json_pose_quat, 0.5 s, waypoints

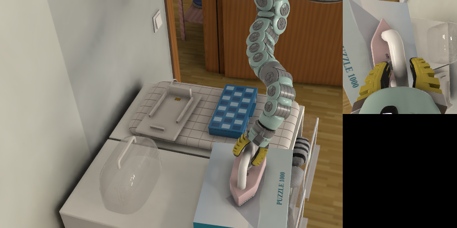R 529 308 206, 54 -7 -84, 62 -64 46, 42. Camera 1145 1253 1329, -29 -71 -64, -89 45 -10
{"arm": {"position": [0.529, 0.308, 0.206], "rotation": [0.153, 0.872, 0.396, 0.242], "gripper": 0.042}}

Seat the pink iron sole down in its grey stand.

{"arm": {"rotation": [0.152, 0.873, 0.396, 0.241], "gripper": 0.000}}
